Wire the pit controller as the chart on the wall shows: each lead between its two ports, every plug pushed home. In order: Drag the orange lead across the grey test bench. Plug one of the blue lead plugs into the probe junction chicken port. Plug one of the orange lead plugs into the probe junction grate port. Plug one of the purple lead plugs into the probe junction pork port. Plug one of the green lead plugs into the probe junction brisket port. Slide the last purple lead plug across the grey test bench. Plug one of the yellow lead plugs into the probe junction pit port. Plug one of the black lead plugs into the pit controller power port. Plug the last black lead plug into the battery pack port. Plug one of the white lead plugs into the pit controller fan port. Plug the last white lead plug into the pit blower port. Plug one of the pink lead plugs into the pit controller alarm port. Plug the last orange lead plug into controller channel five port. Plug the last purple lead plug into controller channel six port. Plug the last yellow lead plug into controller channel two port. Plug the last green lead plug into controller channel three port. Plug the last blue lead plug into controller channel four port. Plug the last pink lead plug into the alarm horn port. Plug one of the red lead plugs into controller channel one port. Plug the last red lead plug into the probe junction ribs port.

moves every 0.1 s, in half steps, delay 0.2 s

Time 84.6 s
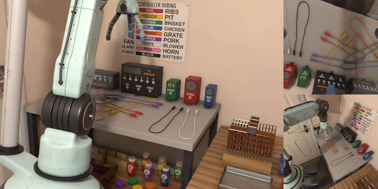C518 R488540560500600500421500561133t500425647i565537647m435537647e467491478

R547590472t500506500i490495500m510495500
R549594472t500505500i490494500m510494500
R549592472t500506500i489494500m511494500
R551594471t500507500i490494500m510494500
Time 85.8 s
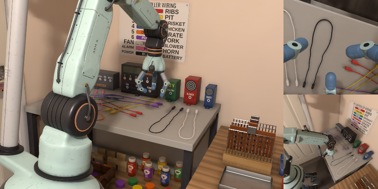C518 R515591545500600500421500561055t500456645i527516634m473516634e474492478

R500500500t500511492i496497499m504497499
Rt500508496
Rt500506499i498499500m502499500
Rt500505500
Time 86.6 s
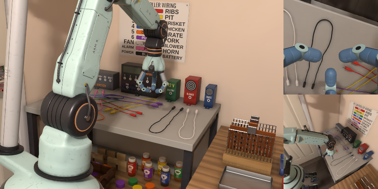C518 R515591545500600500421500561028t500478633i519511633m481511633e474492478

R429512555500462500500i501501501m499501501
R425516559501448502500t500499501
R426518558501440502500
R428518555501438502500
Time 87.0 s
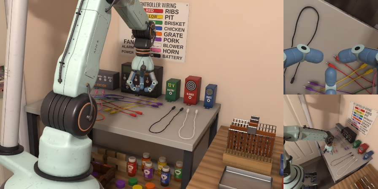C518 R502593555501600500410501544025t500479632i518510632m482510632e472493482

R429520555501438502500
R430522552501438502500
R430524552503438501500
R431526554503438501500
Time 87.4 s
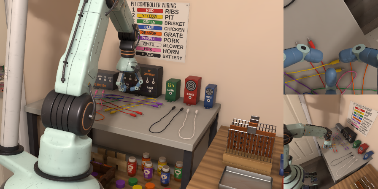C518 R486597567500600499400500498027t500479633i519511633m481511633e470497490

R431528554500440500500
R429534555500446500500
R426542556503460501500
R430548552503474501500
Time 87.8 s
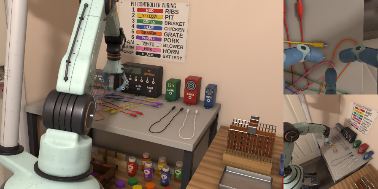C518 R471603579501600499412500453027t500479633i519511633m481511633e467502500

R447550539
R467542524501498502500
R485522510
hold
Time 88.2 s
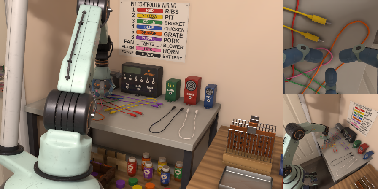C518 R458614589501600499421500439027t500479633i519511633m481511633e461510512

hold
hold
R476514505
R450532510
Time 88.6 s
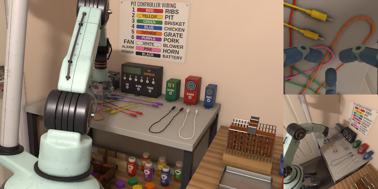C518 R457615590500600500421500439027t500479633i519511633m481511633e461512514

R438550512
R440560511
R460558508
R482548503
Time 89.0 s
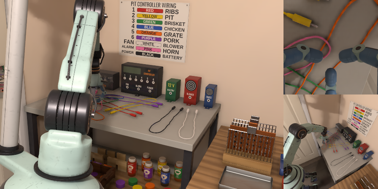C518 R446623592500600499421500439027t500479633i519511633m481511633e457515517

R494526500
hold
R500500500
hold
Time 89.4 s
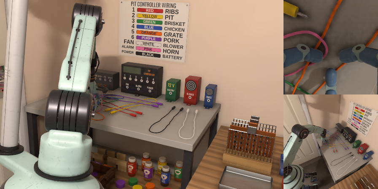C518 R442631592500600500421500439027t500479633i519511633m481511633e454520522

hold
R500504500
R500506500
R500508500
R500508500
R500508500
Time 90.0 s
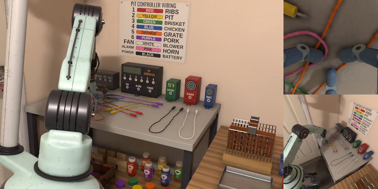C518 R442632592500600500421500439027t500479633i519511633m481511633e454521522

R500506500
R500508500
R499510498
R500500500
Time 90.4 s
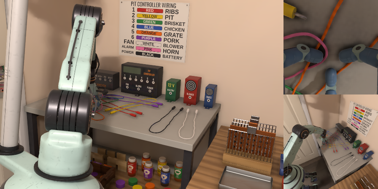C518 R442634593500600500421500439027t500479632i519511633m481511633e454521523

Ri500500501m500500501
Rt500499501
hold
hold
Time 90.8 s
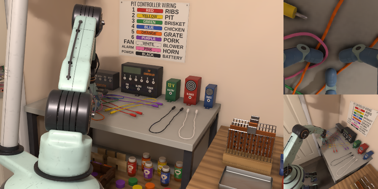C518 R442634593500600500421500439027t500479632i519511633m481511633e454521523

hold
hold
Rt500499501
hold
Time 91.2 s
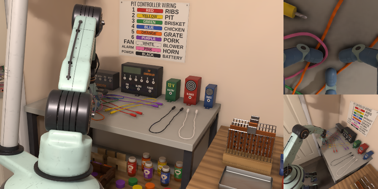C518 R442633593500600500421500439027t500479632i518511633m482511633e454521523

hold
hold
hold
hold
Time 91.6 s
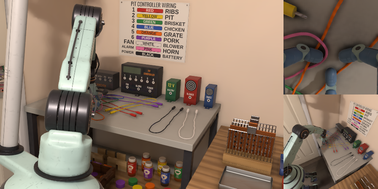C518 R442633593500600500421500439027t500479632i518511633m482511633e454521523

hold
hold
hold
hold
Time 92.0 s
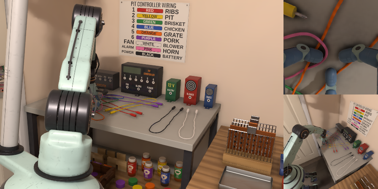C518 R442633593500600500421500439027t500479632i518511633m482511633e454521523

hold
hold
hold
Rt500499502
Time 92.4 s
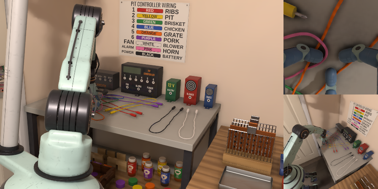C518 R442633593500600500421500439027t500479632i518511633m482511633e454521523

hold
Rt500500501i499499500m501499500
Rt500505500i495497500m505497500
R499502498
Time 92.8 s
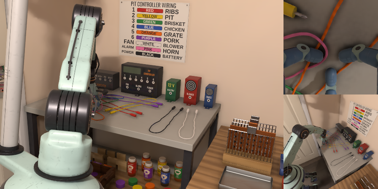C518 R442633593500600500421500439026t500479633i518511633m482511633e454521523

Rt500505500i495497500m505497500
Rt500504500i495497500m505497500
Rt500504500i495497500m505497500
R500502500t500504500i495497500m505497500
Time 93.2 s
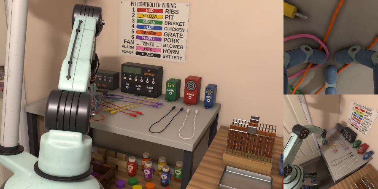C518 R442633592500600500421500439015t500484633i513508633m487508633e454521522

Rt500504500i495497500m505497500
Rt500505500i495497500m505497500
Rt500505500i495497500m505497500
Rt500505500i495497499m505497499
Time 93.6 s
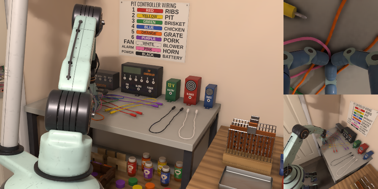C518 R442633592500600500421500439003t500488633i508504633m492504633e454521523

Rt500501500i494497499m506497499
Rt500502498i497498497m503498497
Rt500506496i492496494m508496494
Rt500509494i488494490m511494490
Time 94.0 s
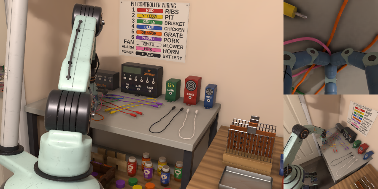C518 R442633592500600500421500439000t500490634i506503635m494503635e454521522

Rt500511493i486492489m513493489
hold
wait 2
R500490494
R501478482
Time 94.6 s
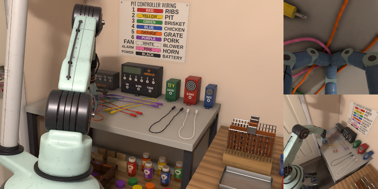C518 R442633592500600500421500439000t500491634i506504634m494503634e454521522

R503472464
R504474451
R505478442
R504484440
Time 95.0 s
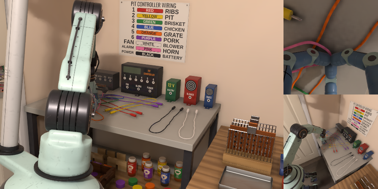C518 R442630588500600500421500439000t500491634i506504634m495503634e455517519

R504486440
R506488439499500498500
R506490439
R505490438
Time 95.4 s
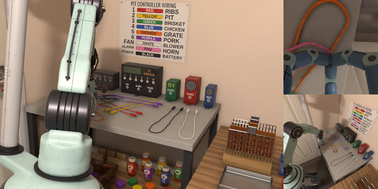C518 R443626575500600500421500439000t500491634i506504634m495503634e456508510

R505490438
R504492440
R504492446
R504494457
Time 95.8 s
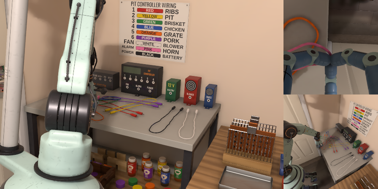C518 R444624562501600501421501439000t500491634i506504634m495503634e457501500

R503496475
R501498491498500501500
hold
hold
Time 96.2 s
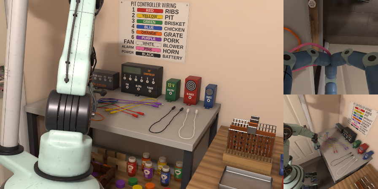C518 R445622552501600501421501439000t500491634i506504634m495503634e458497494

hold
hold
R501498502
R499482507
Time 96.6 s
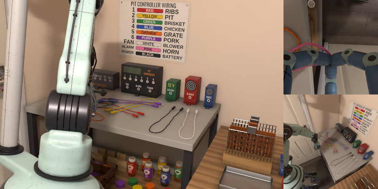C518 R445622552500600500421500439000t500491634i506504634m495503634e458497494

R497464514
R499446518
R499432520503500501500
R498428522503500503500
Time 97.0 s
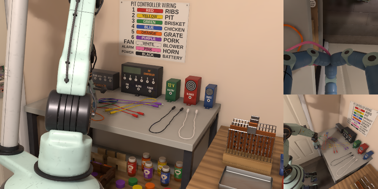C518 R445618554500600500421500439000t500491634i506504634m495503634e459496492

R497426525503500503500
R497428529503500503500
R496430532503500503500
R495432536504500505500
